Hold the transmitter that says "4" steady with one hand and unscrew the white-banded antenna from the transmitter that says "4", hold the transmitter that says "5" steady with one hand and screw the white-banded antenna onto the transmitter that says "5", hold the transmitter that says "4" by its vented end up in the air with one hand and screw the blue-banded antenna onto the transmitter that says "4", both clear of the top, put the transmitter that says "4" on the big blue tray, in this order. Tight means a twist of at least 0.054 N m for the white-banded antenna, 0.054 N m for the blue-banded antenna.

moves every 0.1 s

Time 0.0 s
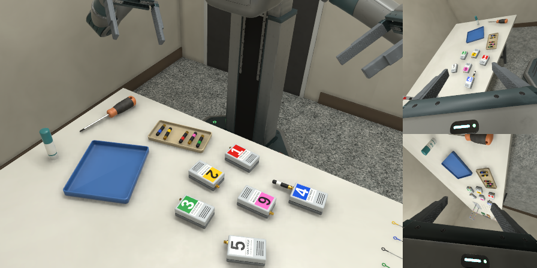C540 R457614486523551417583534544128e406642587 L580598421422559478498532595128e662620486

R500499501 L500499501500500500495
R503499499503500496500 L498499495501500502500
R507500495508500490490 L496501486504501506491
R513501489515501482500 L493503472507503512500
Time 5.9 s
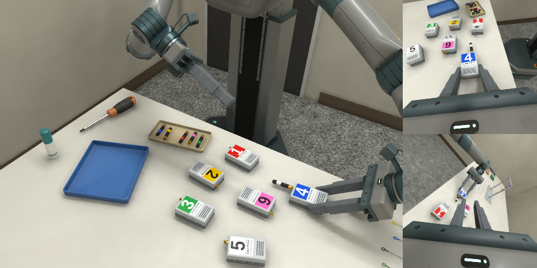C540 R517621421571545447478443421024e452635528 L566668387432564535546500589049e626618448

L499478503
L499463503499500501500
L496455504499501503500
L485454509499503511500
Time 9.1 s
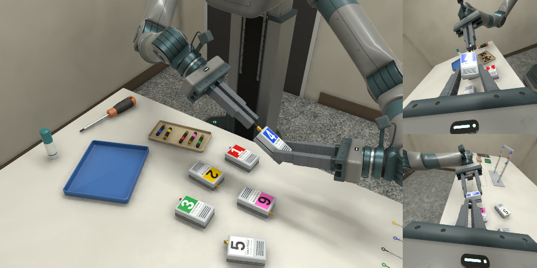C540 R529629412571546447440500420009e459631523 L542637398410519540544531585049e625629454

R500499502483489512500e485489498
R499498502471482521500
R499498502461476529500
R499498502455472533500
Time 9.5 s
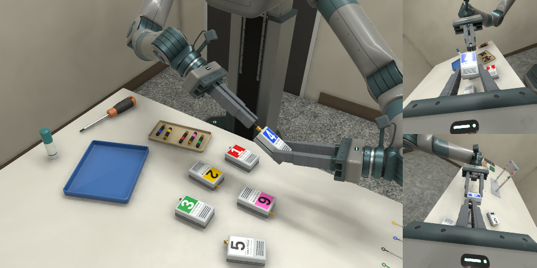C540 R529629412571546447461463416009e454628523 L542637398410519539544531585049e625629454

R500498502454471534500
R499498502454471534500
R499498502454471534500
R499498502453470534500
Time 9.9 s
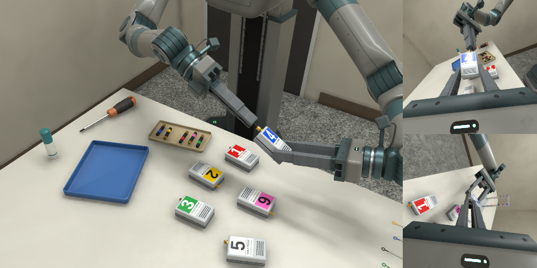C540 R529629412571546447514416447009e449624523 L542637398410519539544531585049e625629454

R499498503453470534500
R499498503453470534500
R499498503454471534500
R499498503454471534500
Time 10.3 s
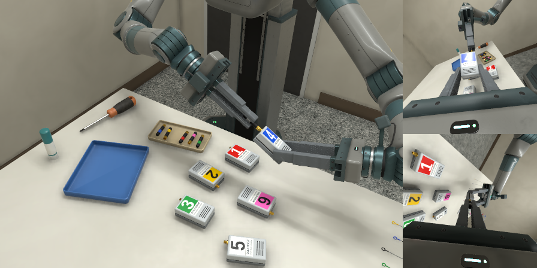C540 R529629412571545447555417504009e445621522 L541637398410519539544531585049e625630454

R499498502454470534500
R499498502453470534500
R499498502453470534500
R499498503453470534500
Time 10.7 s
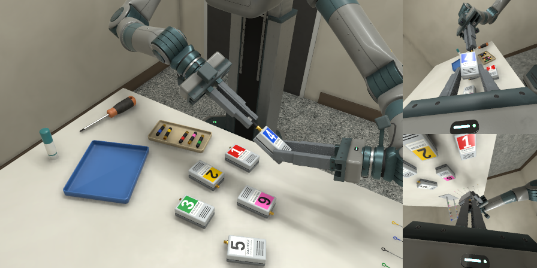C540 R529629412572545447568474569009e443618522 L541637398410519540544531585049e625630454

R499498503454471534500
R499498503454471534500
R499498503454471534500
R499498502454470534500
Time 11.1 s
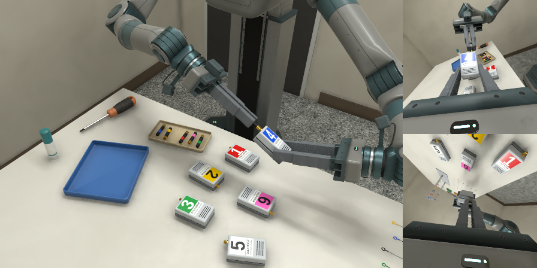C540 R529629412572545447535543583009e441616522 L541637399410519540544531585049e625630454

R499498502454470535500
R499498502453470535500
R499498503453470534500
R499498503454471534500
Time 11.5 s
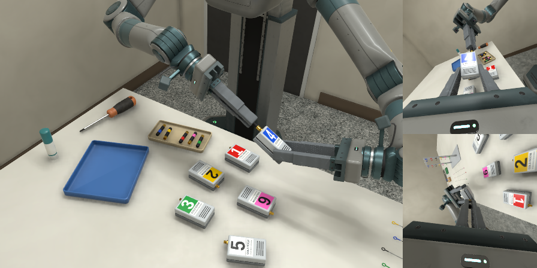C540 R529629412572546447487583554009e440613521 L541637398410519540544531585049e625630454

R499498503455472533500
R499498502461476528500
R498498502470481522500
R498498502483489513500
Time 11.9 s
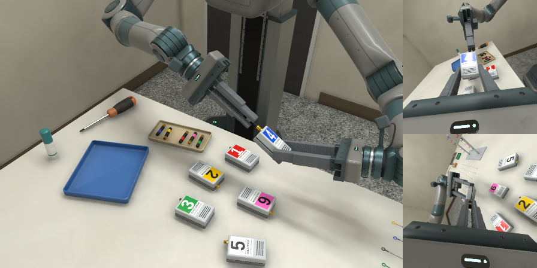C540 R529629412572546447442581492009e439612521 L541637399410519540544531584049e625630454

R499498502492495506500
hold
hold
hold
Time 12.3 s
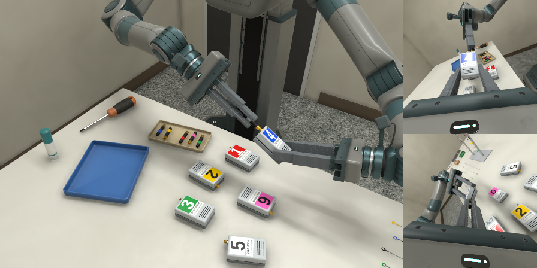C540 R529629412572546447438577483009e439612521 L541637398410519540544531585049e625630454

R499498502508505494510e504504500
R499498502518511487500
R499498502530519478500
R500499502539525472500
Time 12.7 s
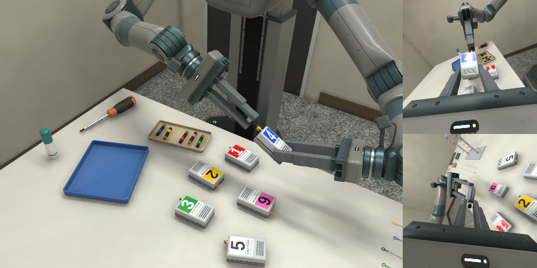C540 R529629412572546447445584499019e440613521 L542637398410519539544531585049e625629454

R501499502544529468500
R501499502546530466500
R501499502546530466500
R500499502546529466500
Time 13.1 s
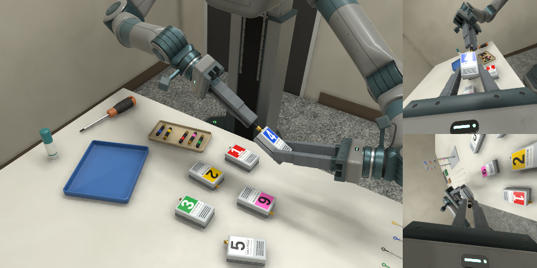C540 R529629412571546447497577563019e440614522 L542637398410519539544531585049e625629454

R500498501546529466500
R500498501546530466500e508508500
R501499501546530466500
R501499502546530466500
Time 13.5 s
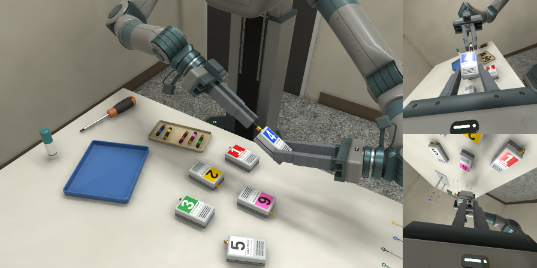C540 R529629412571546447548522585019e442616522 L542637398410519539544531585049e625629454

R500498501546530466500
R500499501546530466500
R500499501546530466500
R500499502546530465500
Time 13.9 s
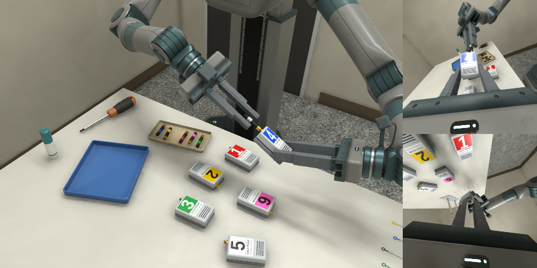C540 R529629412571546447570453554019e444619522 L542637398410519539544531585049e625629454

R500499502546529466500
R500499502546529466500
R500498501546529466500
R501499501547530466500
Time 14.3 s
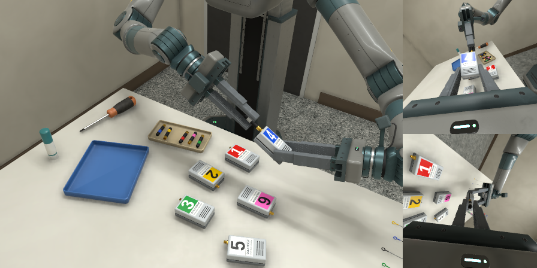C540 R529629412572545447553415499019e446621522 L542637398410519539544531585049e625629454

R500498502547530466500
R500499502547530466500
R499499502546530466500e514510499
R500499502546529466500
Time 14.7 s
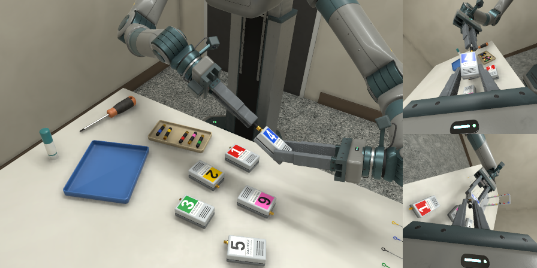C540 R529629412571546447497426432019e449624523 L542637398410519539544531585049e625629454

R500498501546529466500
R501499501545529467500
R500499501539525473500
R500499502529519479500
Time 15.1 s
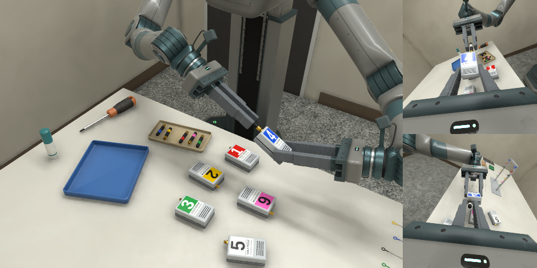C540 R529629412571546447449482416019e454628523 L542637398410519539544531585049e625629454

R500498502517511487500
hold
hold
hold
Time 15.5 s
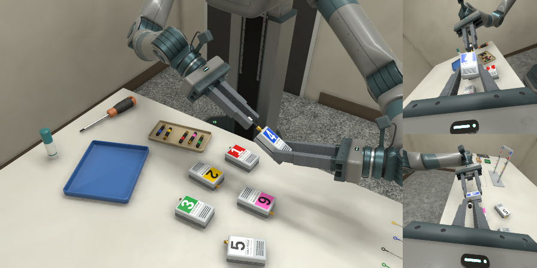C540 R529629412571545447440501420019e455629523 L542637398410519539544531585049e625629454

R500499502500500500482
hold
hold
hold
R500499501499499501500
